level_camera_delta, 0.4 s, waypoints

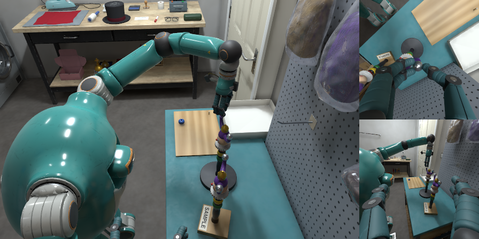R -71 523 254, 26 7 96, 96 -13 -25, 126, tips 0 -75 146, 12 74 147, -12 74 147. L 156 600 749, 0 100 -1, 58 1 82, 14, tips 0 15 146, 12 -17 147, -12 -15 147. Base. Camera 934, -1 65 76, 100 1 0

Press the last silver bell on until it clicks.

R500500500 L500504500500500500486t500495498i500503499m500503499 B500500500
